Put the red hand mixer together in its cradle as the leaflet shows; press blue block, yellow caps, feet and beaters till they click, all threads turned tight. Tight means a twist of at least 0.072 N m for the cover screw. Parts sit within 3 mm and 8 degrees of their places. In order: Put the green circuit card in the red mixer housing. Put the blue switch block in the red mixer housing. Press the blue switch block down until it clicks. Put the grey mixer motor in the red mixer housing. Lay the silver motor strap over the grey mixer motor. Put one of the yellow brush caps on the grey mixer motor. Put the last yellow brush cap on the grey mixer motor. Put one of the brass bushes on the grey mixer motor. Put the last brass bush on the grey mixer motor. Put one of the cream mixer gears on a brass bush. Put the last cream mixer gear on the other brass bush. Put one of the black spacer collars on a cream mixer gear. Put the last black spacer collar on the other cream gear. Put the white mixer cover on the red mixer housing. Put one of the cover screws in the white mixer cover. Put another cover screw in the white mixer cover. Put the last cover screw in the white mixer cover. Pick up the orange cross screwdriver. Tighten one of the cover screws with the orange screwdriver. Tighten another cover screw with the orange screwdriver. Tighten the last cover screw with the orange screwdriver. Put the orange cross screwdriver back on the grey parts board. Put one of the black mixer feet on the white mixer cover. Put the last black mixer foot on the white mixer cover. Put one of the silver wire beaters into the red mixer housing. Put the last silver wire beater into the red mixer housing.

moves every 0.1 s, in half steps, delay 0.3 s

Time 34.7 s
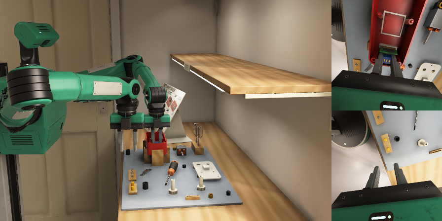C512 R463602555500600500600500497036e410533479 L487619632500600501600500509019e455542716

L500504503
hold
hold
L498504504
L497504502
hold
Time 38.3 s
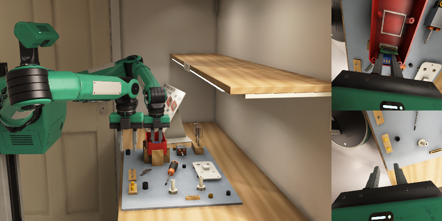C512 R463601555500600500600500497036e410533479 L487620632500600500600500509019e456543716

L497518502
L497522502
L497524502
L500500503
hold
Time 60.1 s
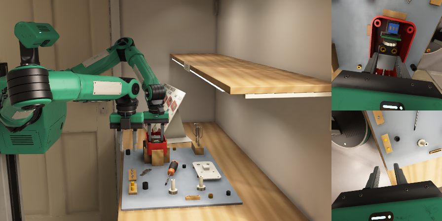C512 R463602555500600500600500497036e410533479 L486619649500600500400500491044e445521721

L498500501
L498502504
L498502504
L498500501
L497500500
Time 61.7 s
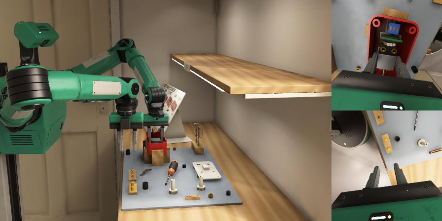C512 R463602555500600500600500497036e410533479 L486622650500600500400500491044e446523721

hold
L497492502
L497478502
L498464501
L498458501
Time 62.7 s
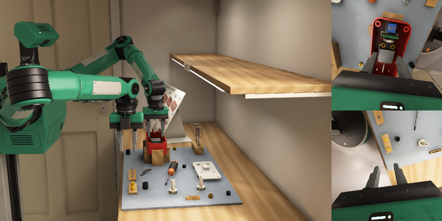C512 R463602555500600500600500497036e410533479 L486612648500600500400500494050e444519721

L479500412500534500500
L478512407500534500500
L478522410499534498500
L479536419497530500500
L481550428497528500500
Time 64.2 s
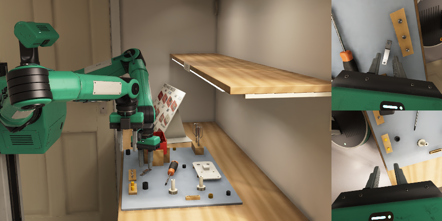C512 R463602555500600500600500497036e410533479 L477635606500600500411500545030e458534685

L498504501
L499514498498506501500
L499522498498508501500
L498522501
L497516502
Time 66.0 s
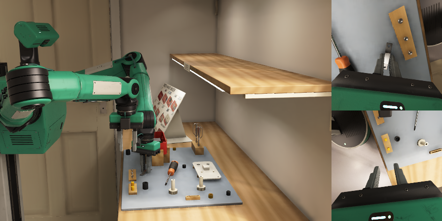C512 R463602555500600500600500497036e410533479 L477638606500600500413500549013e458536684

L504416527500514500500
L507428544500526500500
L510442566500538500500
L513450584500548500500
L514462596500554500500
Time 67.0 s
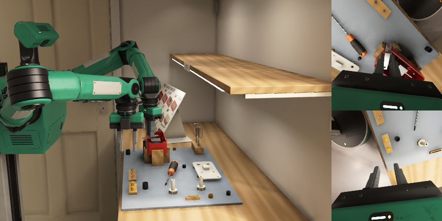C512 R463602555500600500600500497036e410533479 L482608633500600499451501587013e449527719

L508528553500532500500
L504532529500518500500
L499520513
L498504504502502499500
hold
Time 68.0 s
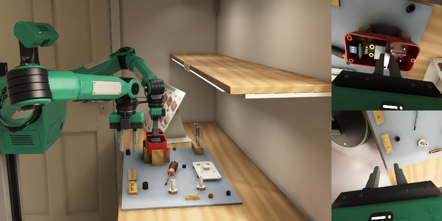C512 R463602555500600500600500497036e410533479 L486614654500600500491500600013e445533734

L496504501
hold
L496502501
L497504500
L498506501
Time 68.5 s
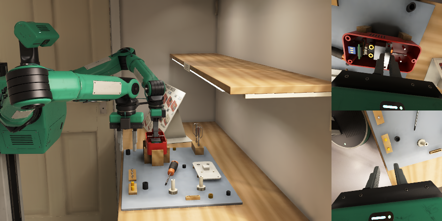C512 R463602555500600500600500497036e410533479 L486616654500600500492500600013e445534734

L500506503
L498506501
hold
hold
R505512507500478500492 L498500501500500500510
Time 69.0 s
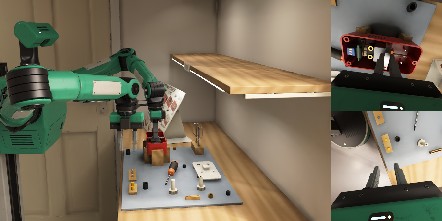C512 R463602555500600500600500497036e410533479 L486618654500600500491500600013e446535734

R513528511500458500500 L498498501500500500507
R514554512500454500500 L500486503
R513576511499460498500e534524513 L498470504
R507594507499472498500e535530512 L488456511
R503596505500484500500e534534510 L475448523
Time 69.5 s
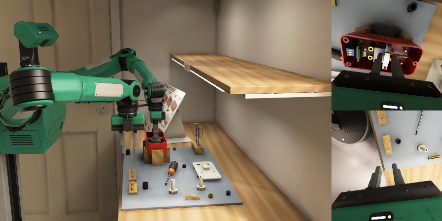C512 R465606556500600500599500517028e414536481 L486618654500600500492500600020e445535733

R500586503502492499500e527538507 L457448543
R498564501e517546500 L440456560
R497534502e510538497 L429466573
L424476579
L422484580
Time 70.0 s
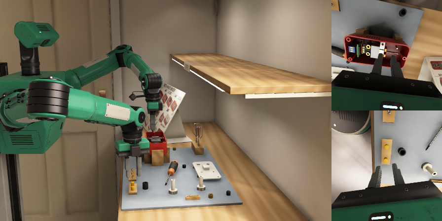C512 R466630557500600500593500536028e421545482 L479606661500600500492500600020e436529744

L422490580e418516578
L422494580e413524574
L424498576e412534573
L436500562e426536558
L452502549e440530543
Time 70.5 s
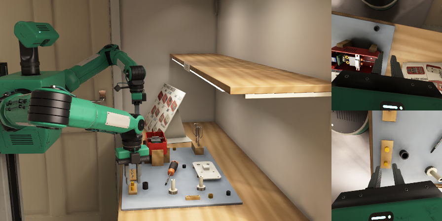C512 R466633558500600500593500536028e421548482 L459601682501600500492500600020e414532765

L473504527
hold
hold
hold
hold
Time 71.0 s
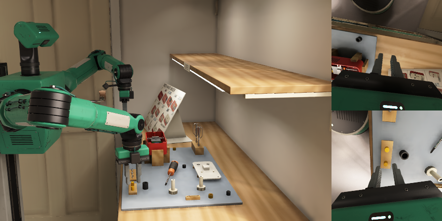C512 R466633558500600500593500536028e422548482 L447602695501600500491500600020e401539775

hold
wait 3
R493506505
R490516507
R493522505
R496522501
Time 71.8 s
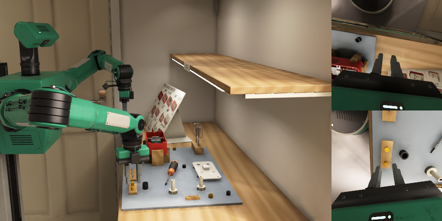C512 R466633558500600500593500536028e422548482 L447602694500600500491500600020e401539775

R497514500
hold
hold
R497498500500500500472
hold
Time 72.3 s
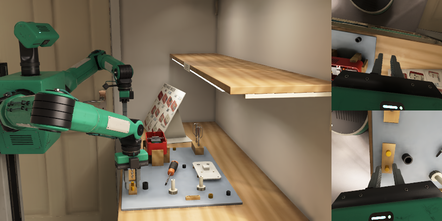C512 R465638559500600500593500536028e423550483 L447602694500600500491500600020e401539775

hold
hold
R500498500
hold
hold
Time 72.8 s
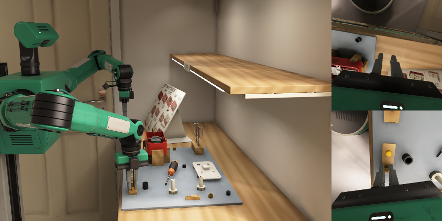C512 R465638559500600500593500536010e423550483 L447602694500600500491500600020e401539775

hold
R497488500
R498472501
R500448510e500474507
R503428525
R511420546 L498498501
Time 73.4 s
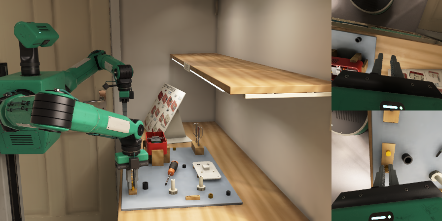C512 R465636559500600500593500536010e423549482 L447602694500600500491500600020e401539775

R516424567
R520438584e555460564
R524448596e562460576
R524460599e562468584
R523466601e560474587
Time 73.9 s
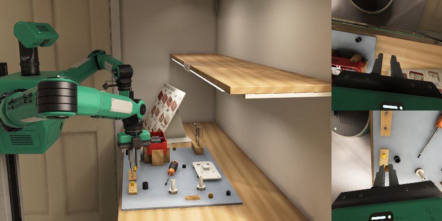C512 R468618570500600500594500535010e430538492 L447602694500600500491500600020e401539775

R524474603e557482590
R526480605503498500500e555490594
R526486605e549494596
R526488605e545498598
R526492605e540502601
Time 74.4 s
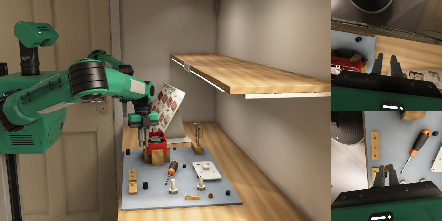C512 R476609597500600499594500535010e446531516 L447602695500600500491500600020e401539775

R526498605e537508604
R526506602e533516602
R525510597e526518599
R521518581
R513524560
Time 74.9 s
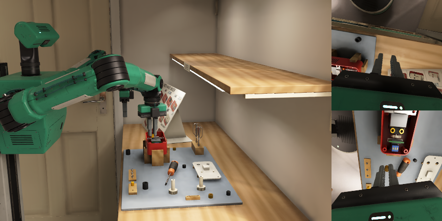C512 R484607626500600499593501536010e456532543 L447602695500600500491500600020e401539775

R508534531
R501540509
R500526497
hold
R497498500
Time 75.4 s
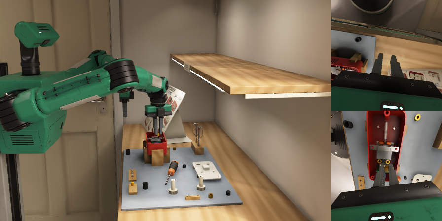C512 R488615643500600500593500536010e460538557 L447602695500600500491500600020e401539775

hold
hold
R499502498
R498504501
R497504500
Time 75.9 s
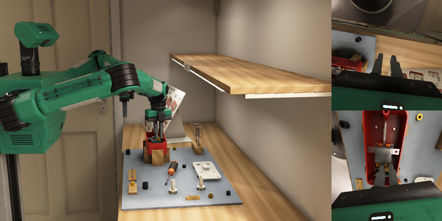C512 R488617643501600500593500536010e460538557 L447602695500600500491500600020e401539775

R498502497
R498502497
R498504497
R498506497
R498506497
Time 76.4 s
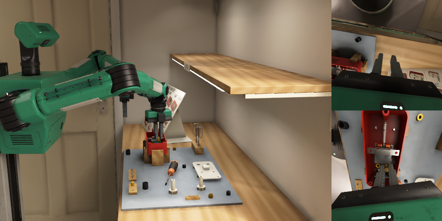C512 R488618643501600500593500536010e460539558 L447602695500600500491500600020e401539775

R499508498
R497508500
R497510500
R497514500
hold
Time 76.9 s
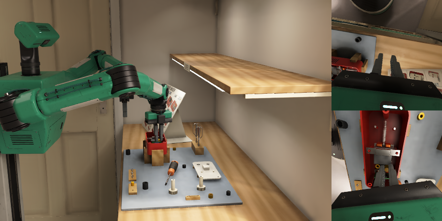C512 R488620643501600500593500536010e460540558 L447602695500600500491500600020e401539775

R497512500501500502500
hold
hold
R497506500
R497500500500500500510
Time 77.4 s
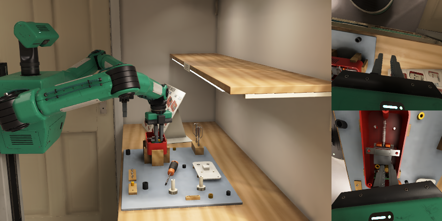C512 R488620643500600500593500536010e460540558 L447602695500600500491500600020e401539775

R497498500500500500508
hold
hold
R498494497500500500510
R498484497
R497472495
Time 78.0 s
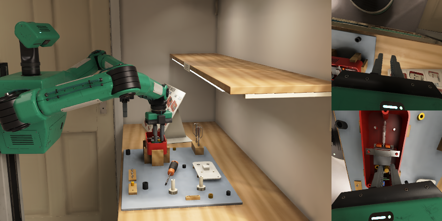C512 R488620643500600500593500536018e460540558 L447602695500600500491500600020e401539775

R492466481500498500500
R486466463500492500500
R479472436500488500500e487478440
R474480415502484499500e482480420
R469486402500482500500
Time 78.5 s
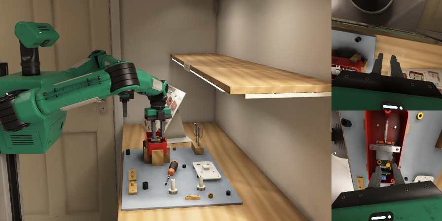C512 R487613640500600500592500538028e459537553 L447602695500600500491500600020e401539775

R467492398500480500500
R466498397500480500500
R467504398500480500500e465504407
R467508396498480501500e461504410
R468510397497480500500
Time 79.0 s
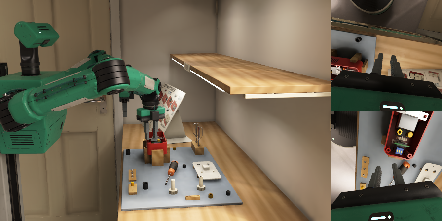C512 R478611612500600501584499555028e452534528 L447602695500600500491500600020e401539775

R467518398499480498500
R467524398500480500500
R468532400498480501500e448528420
R471540408498482501500e448526431
R474548423498486501500
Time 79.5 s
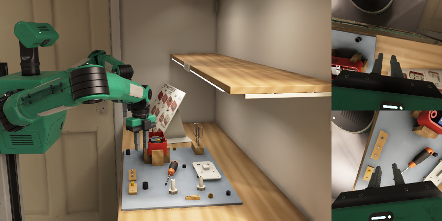C512 R470615588501600501573499569028e439537502 L447602695500600500491500600020e401539775

R479556439498490501500
R488558462499492498500
R493552483
R495532493
hold
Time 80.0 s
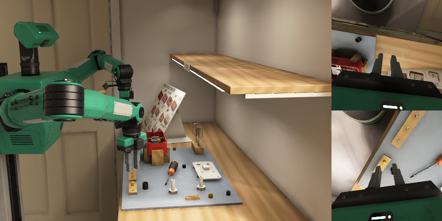C512 R464628569500600500563500577028e429546488 L447602694500600500491500600020e401539775

hold
hold
R500510500
R502520499
R499524498
R499520498
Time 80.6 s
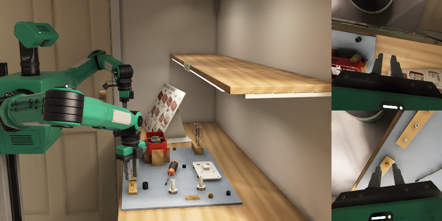C512 R464633568501600500563500578028e429549488 L447602694500600500491500600020e401539775

R497512500
hold
hold
R500498500500500500472
hold
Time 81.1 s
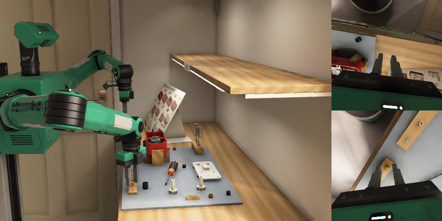C512 R464638568500600500563500578028e430551488 L447602694500600500491500600020e401539775

hold
R497498500
hold
hold
hold
hold
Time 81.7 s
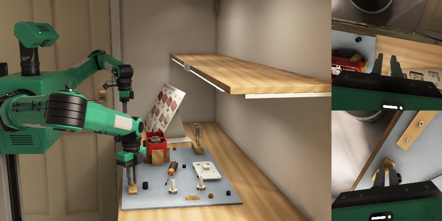C512 R464638568500600500563500578011e430551488 L447602694500600500491500600020e401539775

R499500498
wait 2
R499488498
R498472501e499482506
R500446510
R503422522
R508416546
R513422567
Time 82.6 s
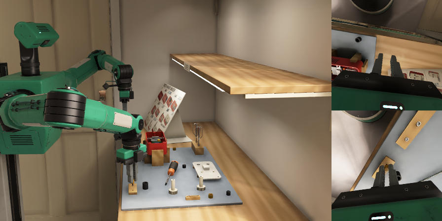C512 R465632569500600500563500578011e429547488 L447602694500600500491500600020e401539775

R519436585e551456572
R520448594501500502500e554460579
R522458603e557472587
R522466603e554482589
R523476604e550486594
